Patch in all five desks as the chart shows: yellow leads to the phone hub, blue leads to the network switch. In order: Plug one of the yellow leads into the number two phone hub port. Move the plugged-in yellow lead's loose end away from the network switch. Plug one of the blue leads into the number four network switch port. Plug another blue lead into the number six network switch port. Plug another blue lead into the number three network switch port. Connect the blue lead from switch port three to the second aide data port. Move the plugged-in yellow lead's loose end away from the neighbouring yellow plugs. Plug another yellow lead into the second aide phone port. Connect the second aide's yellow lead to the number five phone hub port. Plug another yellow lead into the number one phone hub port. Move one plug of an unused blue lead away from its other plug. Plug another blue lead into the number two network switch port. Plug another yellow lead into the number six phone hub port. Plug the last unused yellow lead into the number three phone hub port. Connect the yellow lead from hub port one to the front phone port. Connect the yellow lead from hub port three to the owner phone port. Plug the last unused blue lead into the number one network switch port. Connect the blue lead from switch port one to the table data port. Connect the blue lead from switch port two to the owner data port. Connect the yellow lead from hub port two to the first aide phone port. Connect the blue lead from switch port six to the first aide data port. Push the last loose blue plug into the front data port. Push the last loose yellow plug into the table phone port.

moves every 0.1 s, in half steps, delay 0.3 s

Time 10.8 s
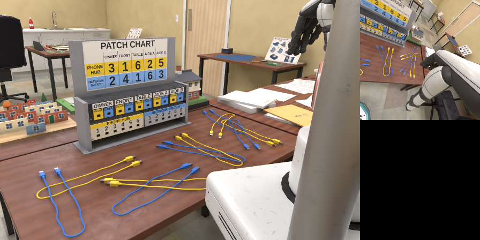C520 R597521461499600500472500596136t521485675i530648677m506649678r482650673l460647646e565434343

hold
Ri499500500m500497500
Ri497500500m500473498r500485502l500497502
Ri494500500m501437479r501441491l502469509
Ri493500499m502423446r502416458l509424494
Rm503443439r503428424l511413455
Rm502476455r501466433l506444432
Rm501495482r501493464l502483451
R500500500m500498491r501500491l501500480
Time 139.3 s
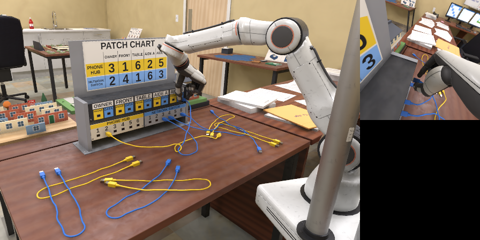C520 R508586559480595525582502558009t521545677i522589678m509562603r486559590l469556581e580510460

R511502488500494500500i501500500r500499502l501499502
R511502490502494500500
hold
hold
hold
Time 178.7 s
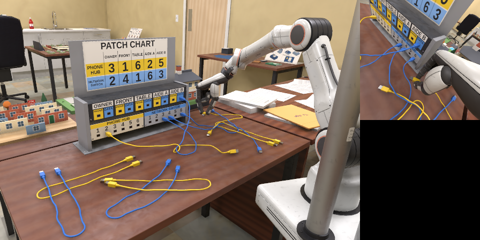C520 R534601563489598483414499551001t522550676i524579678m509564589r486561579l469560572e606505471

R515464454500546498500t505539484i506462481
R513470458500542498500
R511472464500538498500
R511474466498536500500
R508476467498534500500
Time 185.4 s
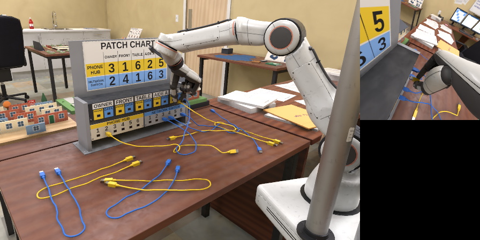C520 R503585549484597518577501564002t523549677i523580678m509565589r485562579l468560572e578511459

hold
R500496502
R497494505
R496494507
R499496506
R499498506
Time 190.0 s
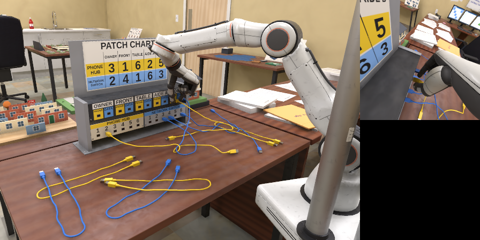C520 R500585552481595524580501560009t521545677i522589678m509561601r486558590l469557581e576512460

R511506488500496502500l500499501
hold
R505496497500500500500l501499501
hold
R502498499
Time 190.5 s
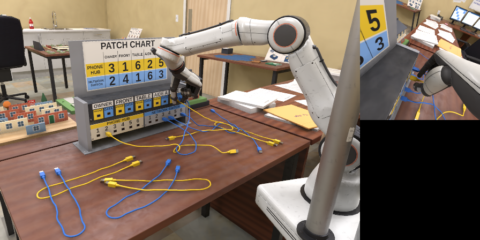C520 R502587549479595524577501563009t521545677i522588678m509562605r486557593l469556584e580509457

Rt500506500i500496500
hold
Ri500495500
Rt500505500i500495500
Rt500505500i500495500
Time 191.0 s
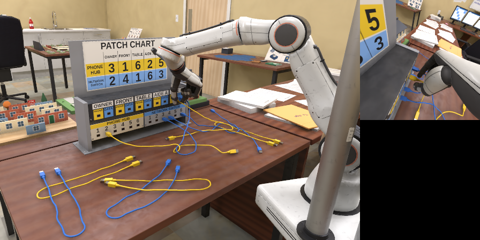C520 R503587549480595524577501563004t521549677i522586678m509562605r486557594l470555584e580509457

Rt500505500i500495500
Rt500505500i500495500
Rt501506498i501494498
Rt502516494i503484494m500500496r500500496l500501497
Rt503519492i504481492m500499495l501500496
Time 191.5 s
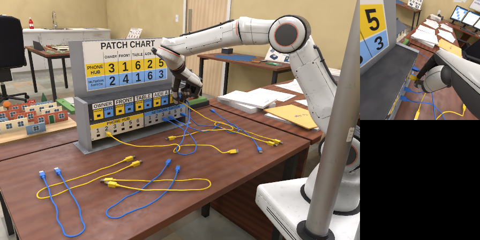C520 R503587549480595524577501563000t521554677i523580679m509562605r486557594l470555584e580509457

Rt502521493i503480493r500500496l501501496
Rm500500495r500500496l501501496
R500496502t503524492i504476491m500500495r500500496
R498496501t502520493i503480492r500501496l500501497
R495494505t503521492i504478491m500500496r500501496l500501497
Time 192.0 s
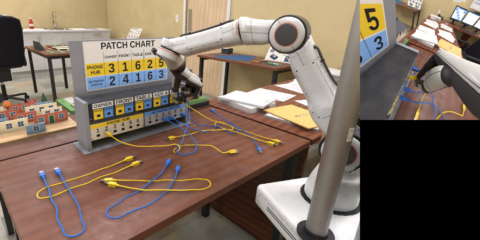C520 R503587549480595524577501563000t521556676i523578678m509561600r486557589l470556580e580509457

R492494506t503525490i504474489m500500496r500501496l500501497
R490496508t505529488i506470487m500500496r500501496l500501497
R487496509t505533486i506466484m500501496r499501497l500501497
R487494511t506536484i508462482r499501497
R489494512t506540481i508459479m500501497r499502498
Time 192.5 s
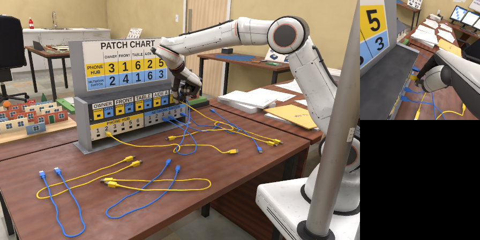C520 R502587550480595523578501563000t520557676i523579679m509562593r486558583l469558575e578510458

R489494512m500501498
R489494512r500502499
Rt507539481
hold
hold
R499494506t506534484i507463482m500500501r500500501
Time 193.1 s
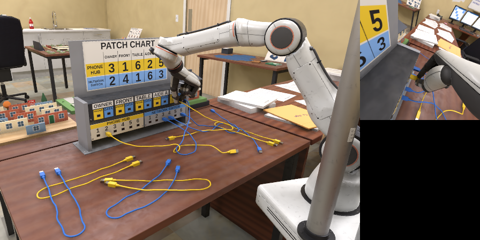C520 R501587550481595523579501562000t520558676i523579679m509564589r486560580l469559573e577511458

R506494501t504512494i503484492m500497505r500499502l501498503
R506494500t502487500i500509499m499500508r500498507l500499506
R504490501t501478501i499518500m499499509r500497512l501498507
R500476500t500477501i498521501m500500506
R500464494500496500500t500485501i498514501m500500503l500499503
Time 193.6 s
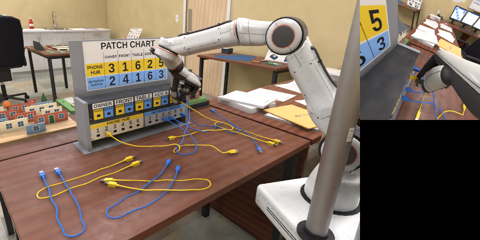C520 R501587550480595524578501563000t521553675i523581677m509562595r486559584l469557577e578510458

R514456477500490500500t500496500i499505500m500500503r500500503l500500502
R532452454500482500500t500501500m500500503l500500502
R532462430499470498500t500502500i500498500m500500503l501500502
R517478416497458497500m500500503l501500502
R502490416497454497500m500500503
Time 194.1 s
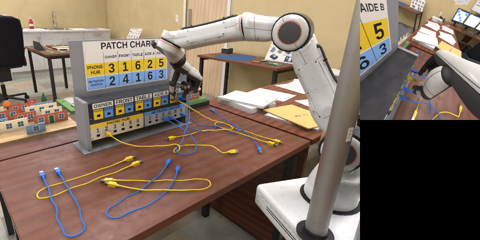C520 R505577543478595522570501571024t521535677i521599678m509562602r486557594l469556582e586505453

R492494424499454496500l500499502
R484502432497454495500
R480510439497454497500
R474520446497454497500l501500500
R468528455499454498500
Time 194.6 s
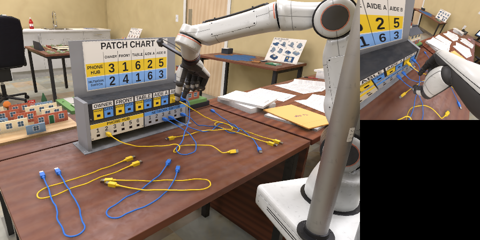C520 R503576522475596509533500594023t522536677i522597678m509562605r486557594l469555585e603497440

R461538468499452498500
R458546479499452498500
R457552489498454500500
R460558496500454500500
R463568507500454500500
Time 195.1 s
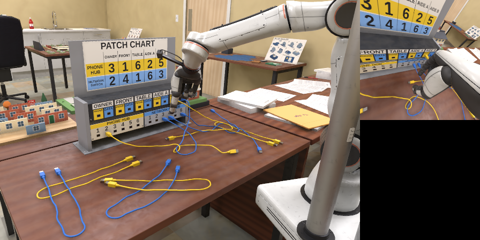C520 R493587511478598497489500599023t521536677i522597678m509562605r486557594l470556584e606496439

R472576520500456498500
R496580540502462500500
R520576559501470502500
R542552562501484502500
R552522556501496502500
